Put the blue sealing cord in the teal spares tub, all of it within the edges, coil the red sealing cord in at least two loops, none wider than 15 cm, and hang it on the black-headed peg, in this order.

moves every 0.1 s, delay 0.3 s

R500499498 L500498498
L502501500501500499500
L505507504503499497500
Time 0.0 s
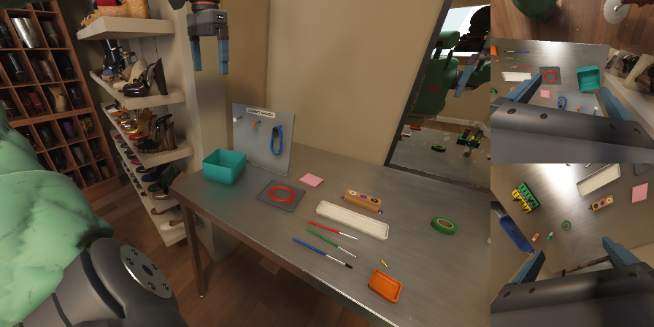C529 R642528371500600500433500574110e643494245 L476515400500600500432500574110e369483335

L511516511507499494500
L518524517510498491500
R499498498 L523530522513497488500
L524532524514497487500
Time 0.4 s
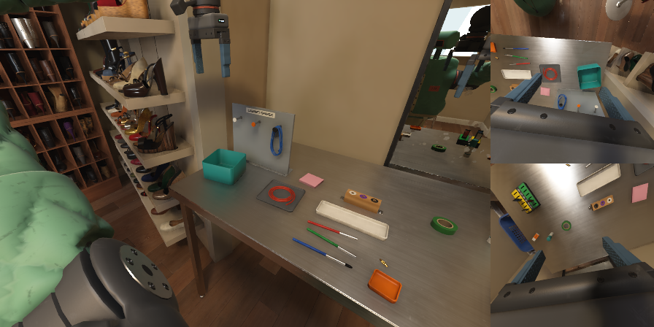C529 R642528371500600500433500574110e643494246 L477518402503600503432500573110e368484336

L525533525515497487500e497526519
L525532524514497487500e498524518
L525532523514498487500e499524518
L524532524515498487500
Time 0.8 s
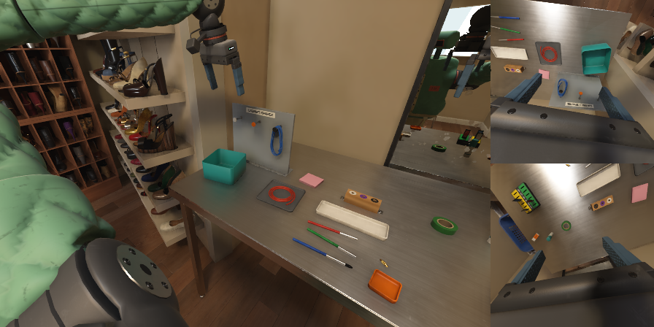C529 R642528371500600500433500574110e643494245 L487531412519596521429498570110e365494341

L523531525515497487500
L524532525515497486500
L524531524514497487500
L523531524514497487500
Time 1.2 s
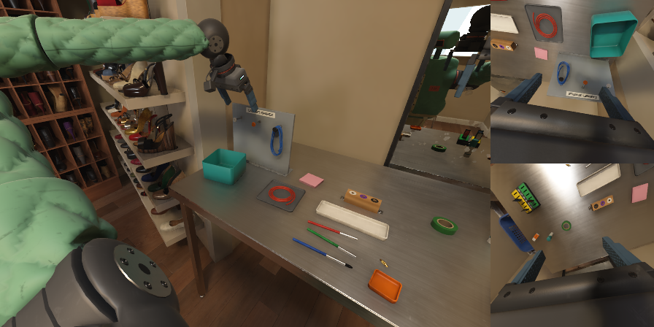C529 R642528371500600500433500574110e643494245 L498546423534584541426497567110e364503346

L523530523514497487500
L522529522514497487500
L517522518512498490500
L512515512509499493500
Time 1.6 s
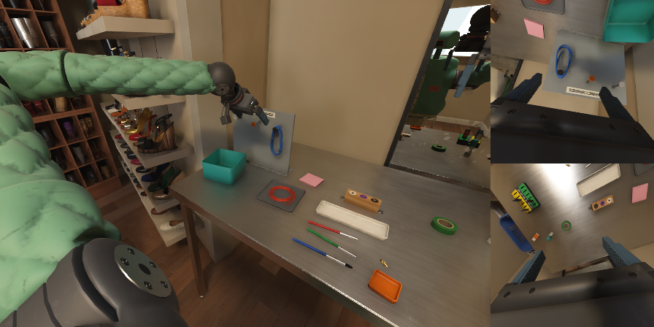C529 R642528371500600500433500574110e643494245 L508560434547567558423499563110e364513354

L506507505505499496500
L503501500
hold
hold
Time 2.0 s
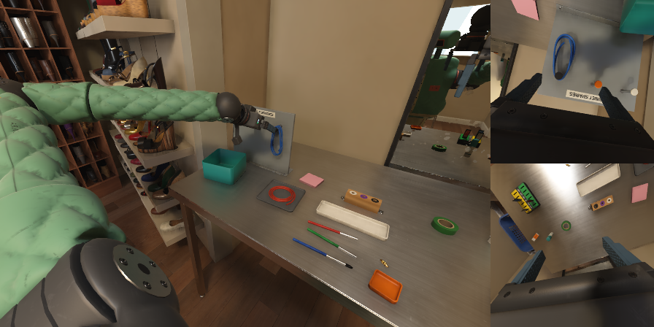C529 R642528371500600500433500574110e643493245 L514569441553551568421500562110e366527362

hold
hold
hold
L498497498
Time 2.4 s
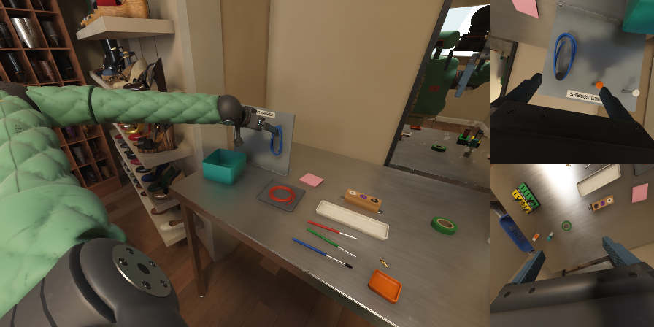C529 R642528371500600500433500574110e643493245 L515569442553550568421500561110e366529363

hold
hold
hold
L500498498500500500494
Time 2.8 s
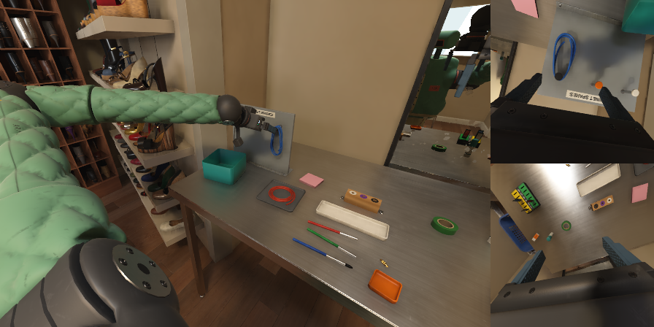C529 R642528371500600500433500574110e643494245 L514569442553550569421500561110e366529362

L501501500
L503504501500500500471
L506510504
L508515506501500500473
L509518507
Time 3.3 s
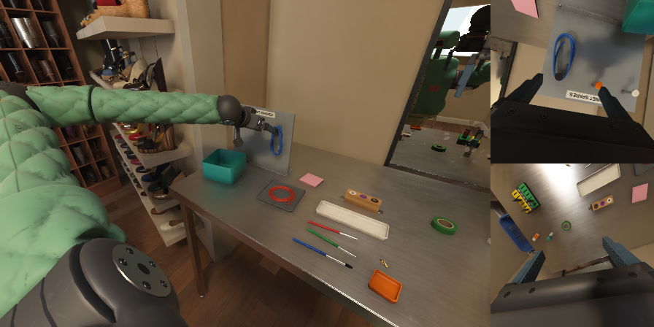C529 R642528371500600500433500574110e643494245 L515570442553550568421500561095e366529363

L510518507500500500475
L510517508
L511515508500500499494
L510511509
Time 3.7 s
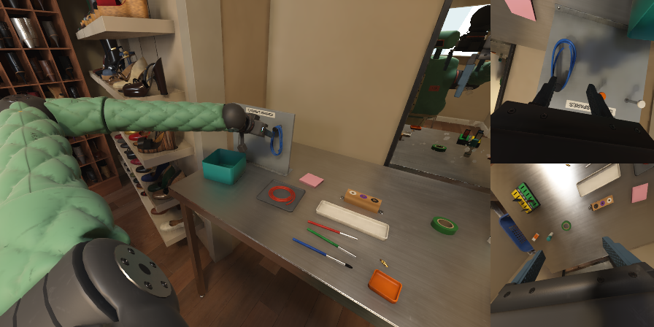C529 R642528371500600500433500574110e643494245 L519577445553550569421500561047e369537367

L510507510
L510504512
L511502512
L511501512
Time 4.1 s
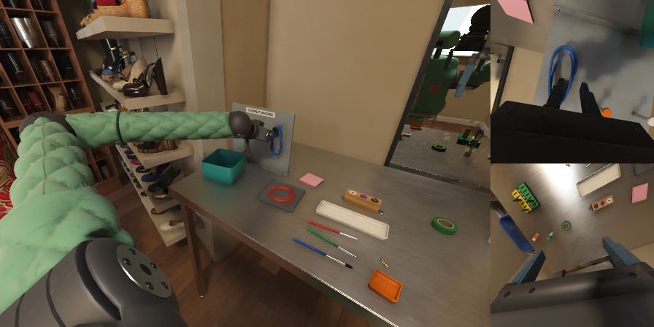C529 R642528371500600500433500574110e643493245 L523584450553550568421501561030e373548373

L509500511
L507499508
L504498505
L502497501
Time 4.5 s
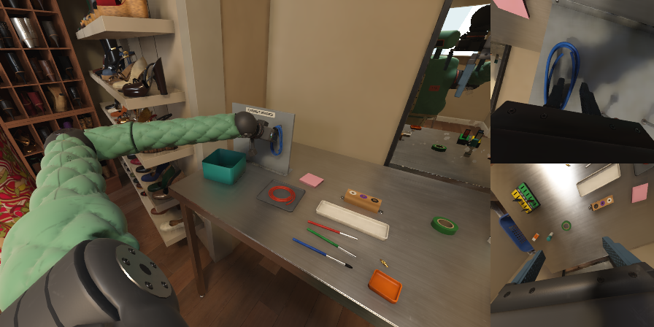C529 R642528371500600500433500574110e643493245 L528586455553550568421501561030e378561377

hold
hold
L499499499500500500470
hold
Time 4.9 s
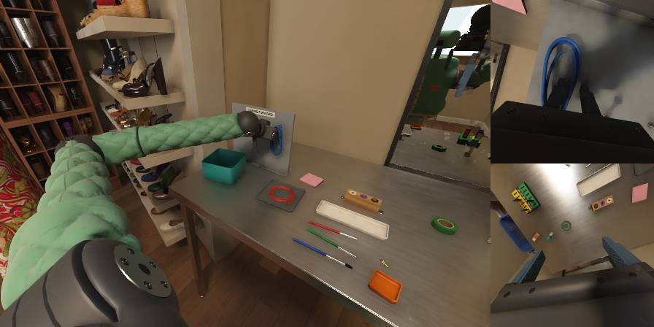C529 R642528371500600500433500574110e643493244 L530586458553550568421501561030e381567379

hold
hold
hold
hold
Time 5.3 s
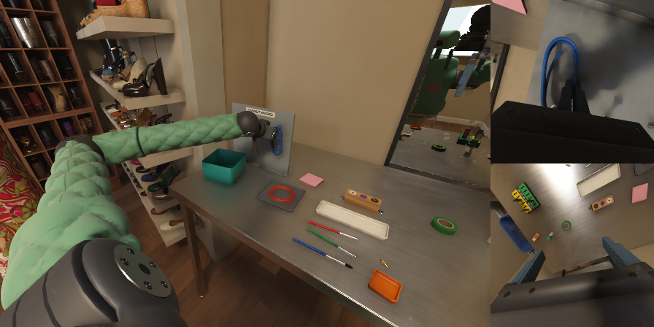C529 R642528371500600500433500574110e643493245 L530586458553550568421501561004e381567379

L500498498
hold
hold
L497496499
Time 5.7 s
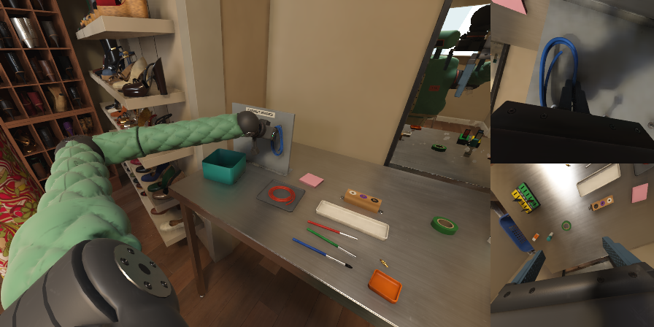C529 R642528371500600500433500574110e643493245 L530586458553550568421501561004e381567379

L495493500
L494487501501499501500
L494480501
L496474499
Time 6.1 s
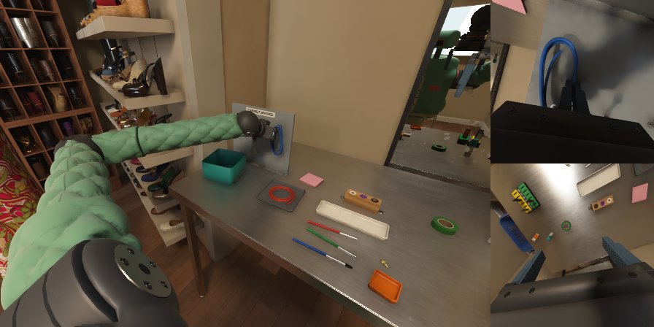C529 R642528371500600500433500574110e643493245 L529585458553550568421501561004e381567379

L498469498
L501470495
L502474492
L500480487
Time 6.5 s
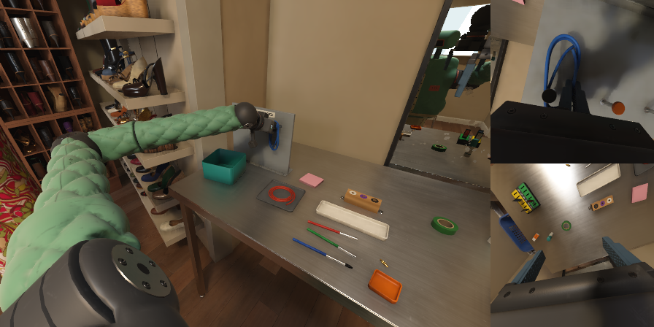C529 R642528371500600500433500574110e643493245 L527577459552550569420499561004e380564378

L496485483
L490489479
L485494477
R500498498 L481497477
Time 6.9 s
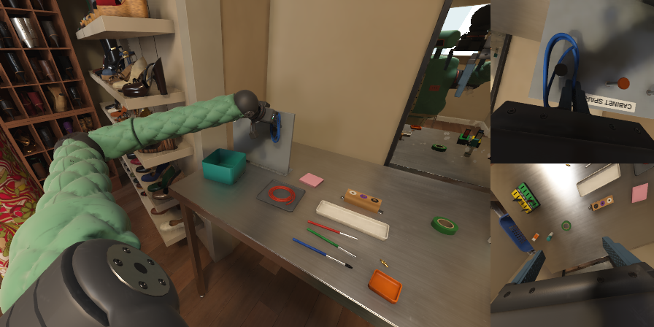C529 R642528371500600500433500574110e643493244 L528568455552550569420500561004e381565379

L479499480498501501500
L475503487495501504500
L470507493492501507500
L464511500488502510500
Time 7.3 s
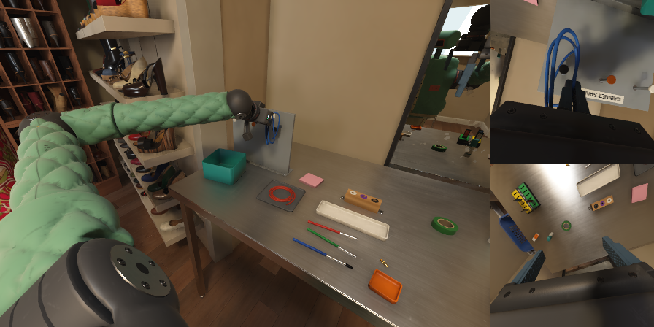C529 R642528371500600500433500574110e643493245 L521566446552550569420499561004e373548372

R500499498 L460513504486502511500
L459513505485502512500
L459513506485502513500
L458513506485503513500
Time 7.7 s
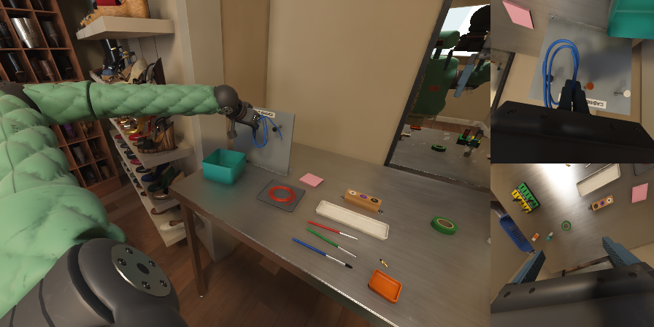C529 R642528371500600500432500574110e643494245 L508571445547564560422499562004e366529362

L459513506486503512500
L461512505486502511500
L462511505487501511500
L471507503490501509500
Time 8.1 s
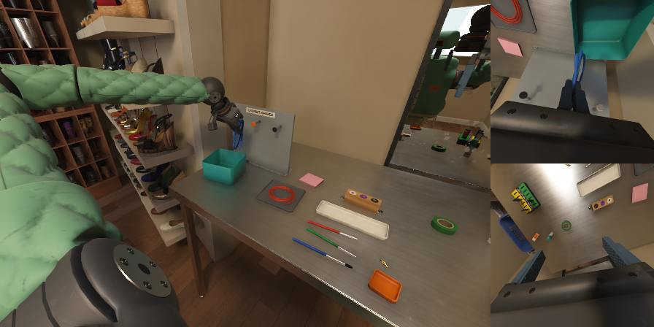C529 R642528371500600500433500574110e643494245 L490577448536583543424499565004e364518356

L481504501494501506500
L492501499497501503500
L497498499
hold
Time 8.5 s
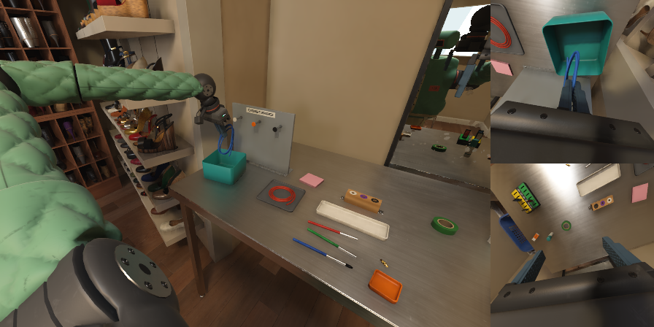C529 R642528371500600500433500574110e643494245 L477582451525593527426500567004e365516355

hold
hold
hold
L501498498
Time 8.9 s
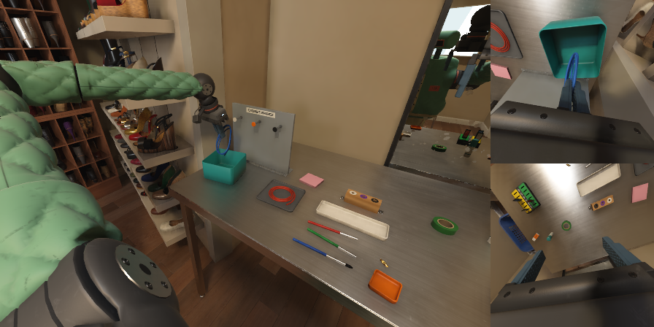C529 R642528371500600500433500574110e643494245 L475582451524594525426500568004e365516356

hold
hold
hold
hold
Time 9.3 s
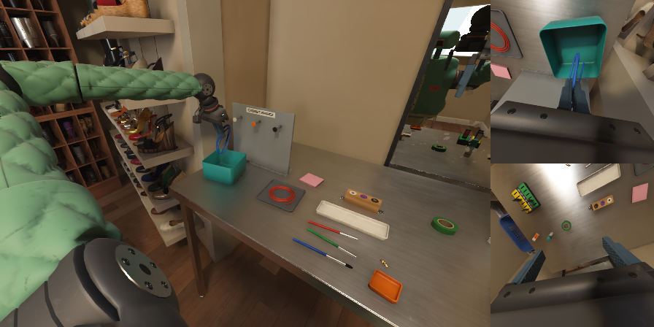C529 R642528371500600500433500574110e643494245 L475582451524594525426500568004e365516356

hold
hold
hold
hold
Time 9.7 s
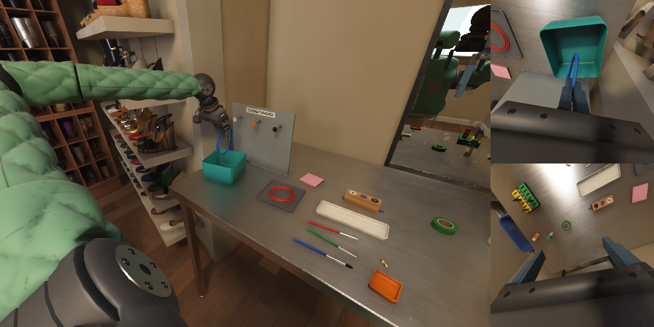C529 R642528371500600500433500574110e643494245 L475582451524594525426500568004e365516356

hold
hold
hold
hold
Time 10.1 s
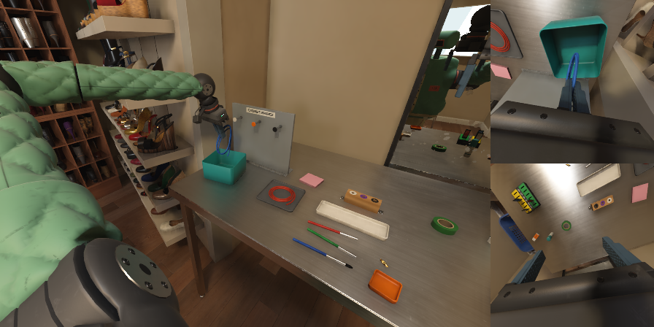C529 R642528371500600500433500574110e643494245 L475582451524594525426500568004e365516356

hold
hold
hold
hold
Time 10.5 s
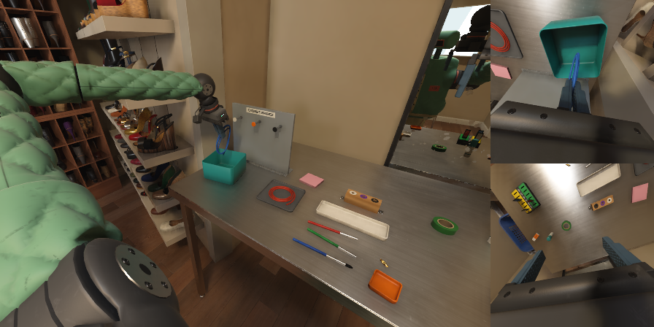C529 R642528371500600500433500574110e643494245 L475582451524594525426500568004e365516356

hold
hold
hold
hold
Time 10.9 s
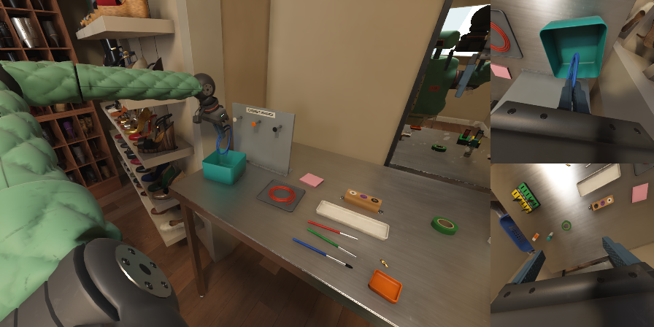C529 R642528371500600500433500574110e643494245 L475582451524594525426500568004e365516356

hold
hold
hold
hold
